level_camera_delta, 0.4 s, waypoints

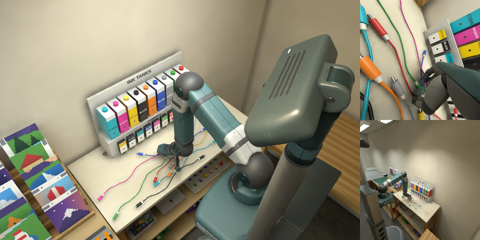R -54 1198 860, 15 93 34, -91 0 40, 1, tips 18 34 106, 20 56 107, 6 44 63. Base. Camera 1197, 0 74 68, 100 -1 0

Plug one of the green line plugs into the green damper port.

R502482501500500499499t500507497i501490497m500501499 B500500500
